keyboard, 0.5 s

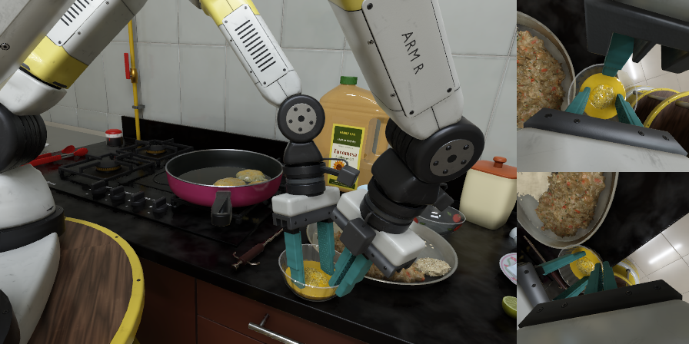R 142 323 420, -18 94 27, 52 33 -79, 5. L 109 345 469, 15 97 -22, -83 0 -55, 55. Camera 1229, 2 33 94, 100 -5 0

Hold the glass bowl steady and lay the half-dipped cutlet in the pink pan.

L> d1 f2 x11
